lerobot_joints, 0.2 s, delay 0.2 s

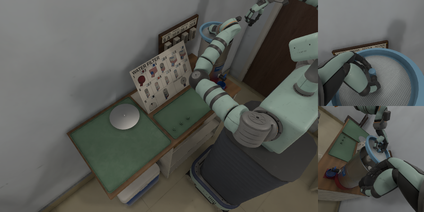R joints 98 100 -85 95 161 -85 -25, 431 -372 1220, 0 0 -100, 46 89 0, 25, tips 13 19 104, 18 57 105, 3 57 105. L joints 85 7 -48 80 64 -99 132, 523 -185 1178, 13 -57 -82, -98 -22 0, 5, tips 16 -26 90, 16 -50 92, 6 -37 53. Torso joints 323. Base. Camera 31 680 1870, 41 -37 -83, -67 -75 0
{"right_j1.pos": 98.3, "right_j2.pos": 100.4, "right_j3.pos": -84.5, "right_j4.pos": 95.4, "right_j5.pos": 160.7, "right_j6.pos": -84.7, "right_j7.pos": -25.3, "right_grip.pos": 31, "right_thumb_x.pos": 12.6, "right_thumb_y.pos": 19.1, "right_thumb_z.pos": 104.3, "right_index_x.pos": 17.7, "right_index_y.pos": 56.8, "right_index_z.pos": 105.1, "right_middle_x.pos": 3.3, "right_middle_y.pos": 56.6, "right_middle_z.pos": 105.0, "left_j1.pos": 84.5, "left_j2.pos": 6.9, "left_j3.pos": -48.3, "left_j4.pos": 79.8, "left_j5.pos": 63.7, "left_j6.pos": -99.5, "left_j7.pos": 131.6, "left_grip.pos": 6, "left_thumb_x.pos": 15.6, "left_thumb_y.pos": -25.9, "left_thumb_z.pos": 90.2, "left_index_x.pos": 16.2, "left_index_y.pos": -49.9, "left_index_z.pos": 91.7, "left_middle_x.pos": 5.6, "left_middle_y.pos": -37.4, "left_middle_z.pos": 53.2, "t1.pos": 322.9, "forward.pos": 0.0, "left.pos": 0.0, "turn_left.pos": 0.0}

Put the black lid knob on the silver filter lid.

{"right_j1.pos": 98.3, "right_j2.pos": 100.3, "right_j3.pos": -84.5, "right_j4.pos": 95.5, "right_j5.pos": 160.6, "right_j6.pos": -84.6, "right_j7.pos": -25.1, "right_grip.pos": 12, "right_thumb_x.pos": 13.6, "right_thumb_y.pos": 30.5, "right_thumb_z.pos": 101.6, "right_index_x.pos": 17.3, "right_index_y.pos": 49.8, "right_index_z.pos": 103.2, "right_middle_x.pos": 4.0, "right_middle_y.pos": 52.4, "right_middle_z.pos": 103.2, "left_j1.pos": 87.3, "left_j2.pos": 0.8, "left_j3.pos": -49.3, "left_j4.pos": 70.6, "left_j5.pos": 59.6, "left_j6.pos": -94.1, "left_j7.pos": 129.8, "left_grip.pos": 0, "left_thumb_x.pos": 16.5, "left_thumb_y.pos": -33.9, "left_thumb_z.pos": 86.3, "left_index_x.pos": 17.0, "left_index_y.pos": -42.0, "left_index_z.pos": 87.5, "left_middle_x.pos": 5.7, "left_middle_y.pos": -37.4, "left_middle_z.pos": 53.1, "t1.pos": 323.0, "forward.pos": 0.0, "left.pos": -0.2, "turn_left.pos": 0.0}
